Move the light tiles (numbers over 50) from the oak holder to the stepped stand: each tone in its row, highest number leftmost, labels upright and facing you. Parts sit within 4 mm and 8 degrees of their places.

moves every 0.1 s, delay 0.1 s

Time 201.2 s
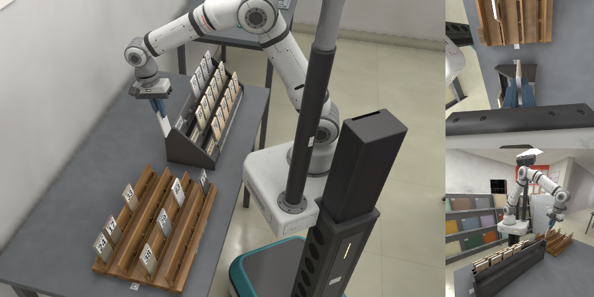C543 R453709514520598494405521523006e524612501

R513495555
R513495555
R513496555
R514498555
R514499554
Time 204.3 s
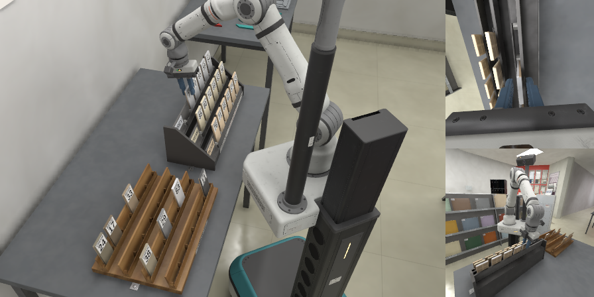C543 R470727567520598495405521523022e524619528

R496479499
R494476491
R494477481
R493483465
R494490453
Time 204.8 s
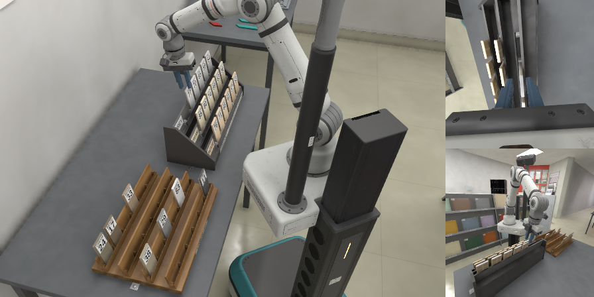C543 R468716562520598495405521523022e526616524

R495498445
R496504443
R497509443
R497510444
R497510444
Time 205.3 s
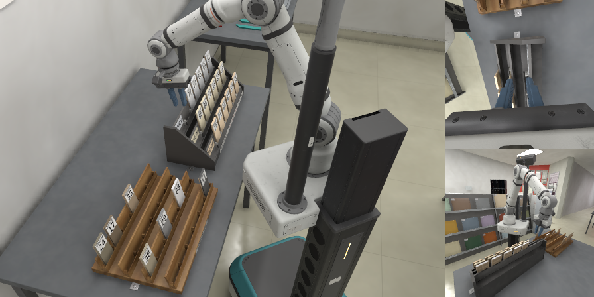C543 R465717534520598495405521523022e528611512

R497510444
R497511443
R498512444
R498513444
R498514445
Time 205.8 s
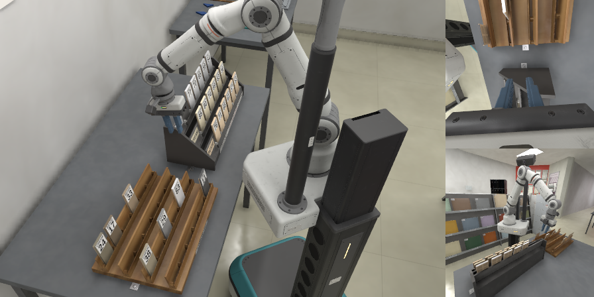C543 R464724502520598495405521523022e525611498

R498516445
R499518445
R500521448
R501523453
R502524465
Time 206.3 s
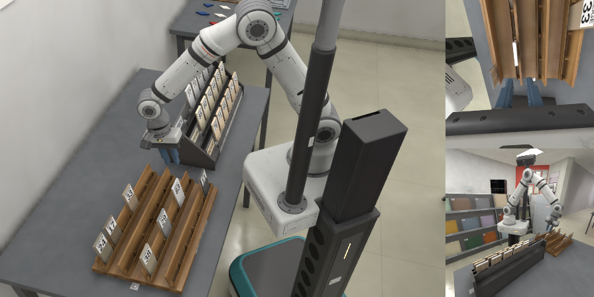C543 R463733477520598495405521523022e521613488

R503522479
R502514491
hold
hold
hold
R502508499
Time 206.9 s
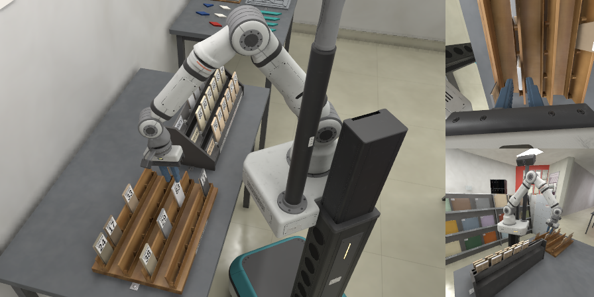C543 R464740469520598495405521523022e517617483

R504517498
R505522498
R505520499
R504515500
R502508500500500500478
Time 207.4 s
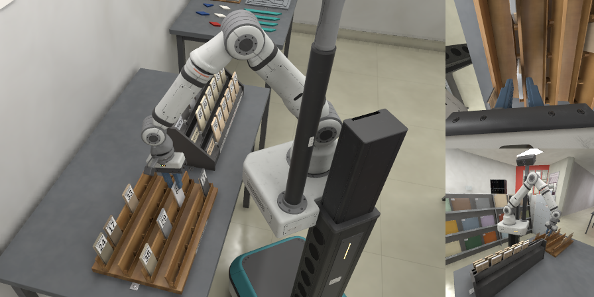C543 R466749469521598495405521523022e512620482

R501504500
R500502500
R500501500
hold
hold
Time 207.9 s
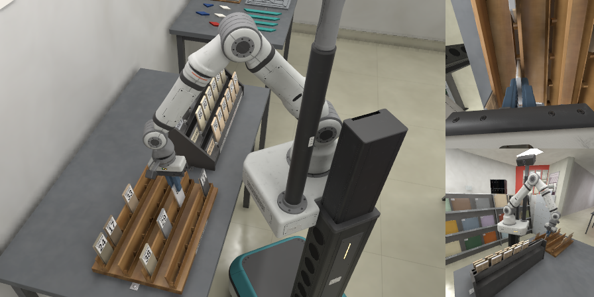C543 R466750469520598495405521523007e512621482

hold
hold
R498488500
R496474501
R494459504
R493451509
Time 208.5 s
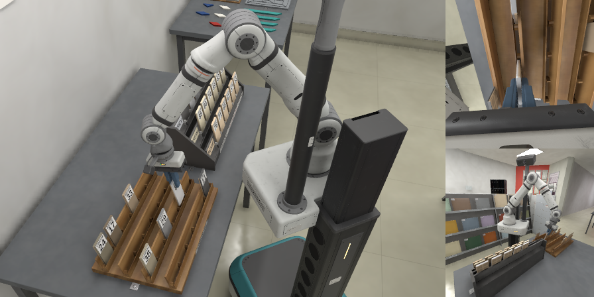C543 R465741469520598495405521523006e516617483

R493450520
R494454531
R496462543
R497469550
R499476554
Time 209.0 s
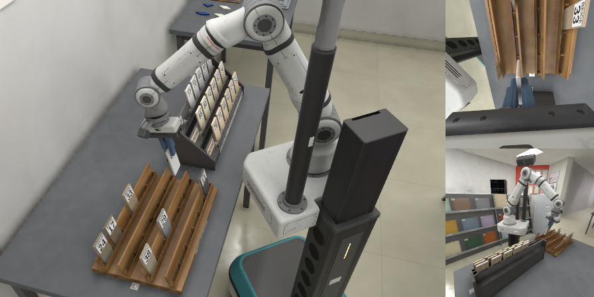C543 R462721484520598495405521523006e526610489

R499479556
R499481557
R499483557
R500484557
R500486558
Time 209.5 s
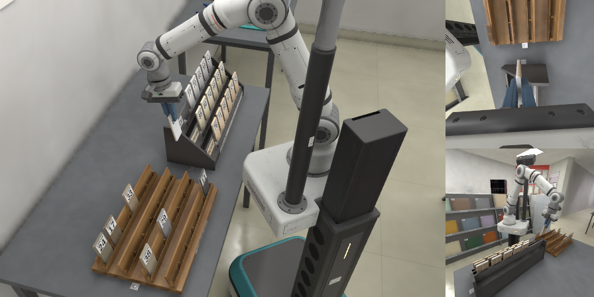C543 R462711513520598494405521523006e530608500

R500488559
R501492559
R502498558
R503504554
R504511541
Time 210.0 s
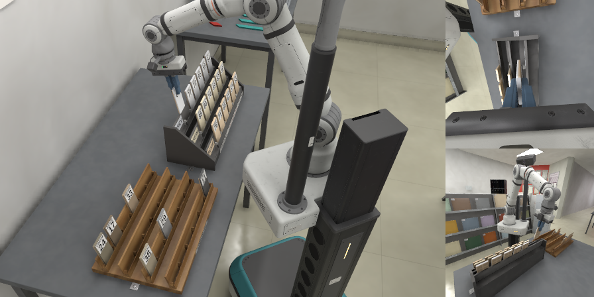C543 R463707543520598494405521523006e529611512

R505515527
R503511512
R501504504
R500500500
hold
R500501499
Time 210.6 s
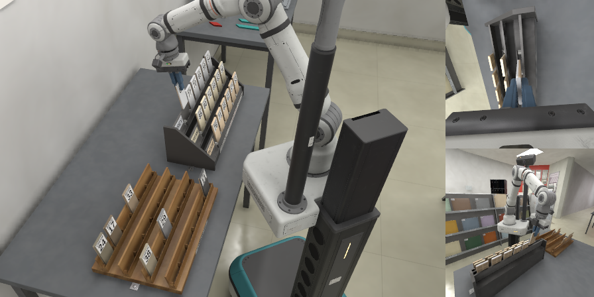C543 R464711553520598495405521523006e527614518

R502508498
R504518498
R505526498
R505528499
R504525499
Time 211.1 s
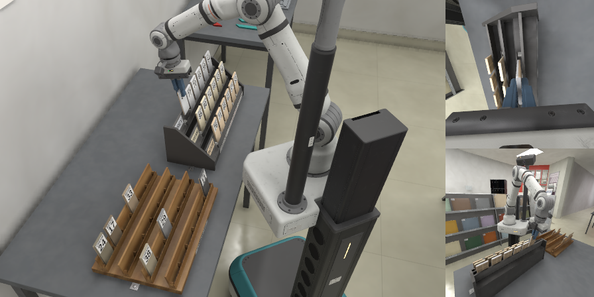C543 R465719552520598495405521523006e525615519

R503519499
R502512499
R501508499
hold
hold
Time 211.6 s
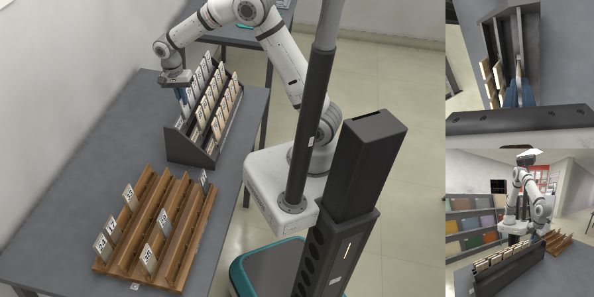C543 R467727552520598495405521523006e523617520

hold
R500500500500500500516
R500499500
R500497500
R499494500
R497486501
R495476501
R495464501
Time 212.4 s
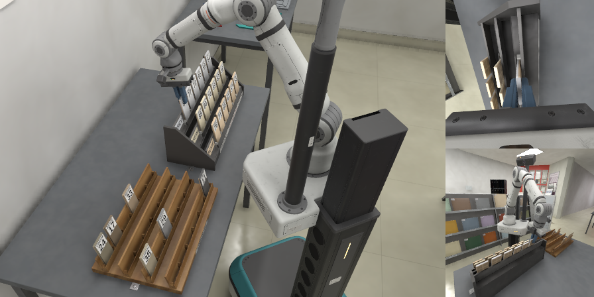C543 R466725552520598495405521523006e523616520

R498455501500500500540
R507453499500500500540
R518456496500500500540
R530463492500500500540
R537470491500500500540
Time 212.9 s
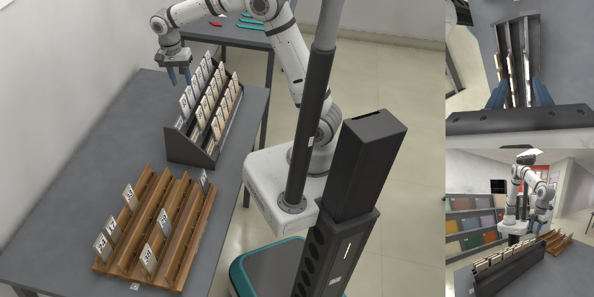C543 R469702551520598495405521523053e536608514

R535479492500500500540
R527487494500500499540
R515494496500500499534
hold
hold
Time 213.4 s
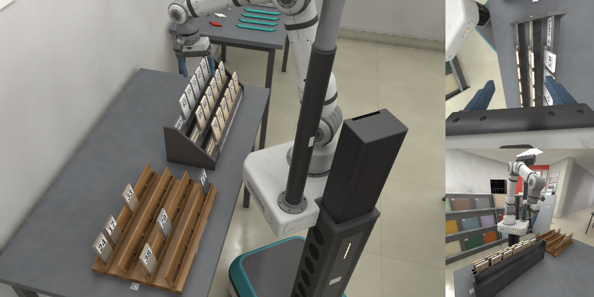C543 R483694548520598495405521523094e547602509

hold
hold
hold
hold
hold
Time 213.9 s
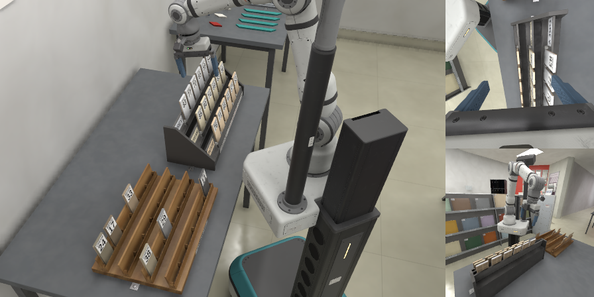C543 R483694548520598495405521523110e547602509

hold
hold
hold
hold
hold
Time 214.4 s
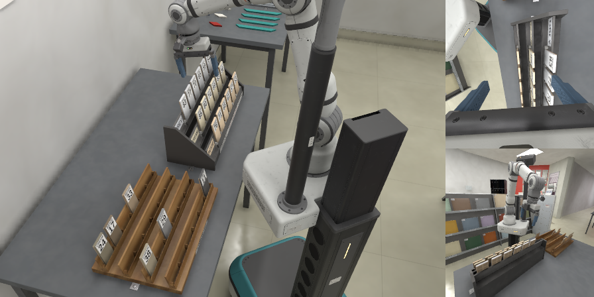C543 R483694548520598495405521523110e547602509

done
